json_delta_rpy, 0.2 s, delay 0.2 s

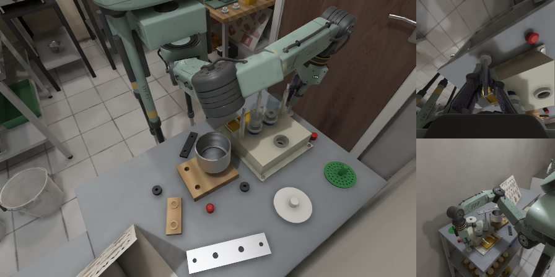R 504 260 85, -9 -18 -98, 89 -45 0, 11. Base. Camera 868 -249 609, -56 27 -78, 50 86 -6

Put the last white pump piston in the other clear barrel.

{"arm": {"position": {"x": 25.3, "y": -7.9, "z": 41.6}, "rotation": {"roll": 0.2, "pitch": 0.6, "yaw": -14.2}, "grip": 0.00}}
